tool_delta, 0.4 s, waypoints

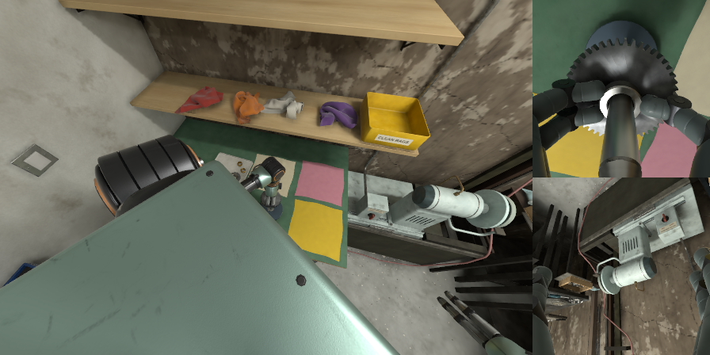R 490 528 -73, 42 82 38, -66 -1 75, 126, tips 0 -75 146, 12 74 147, -12 74 147. L 20 760 371, -1 100 0, 7 0 100, 28, tips 0 24 130, 12 -21 131, -12 -21 131. Base. Head 49 57. Camera 1689, 0 84 54, 100 0 0

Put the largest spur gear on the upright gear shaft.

R500500500500500500500t500500500i500500500m500500500 L500500499501500500486t500496498i500503499m500504498 B500500500 E499500
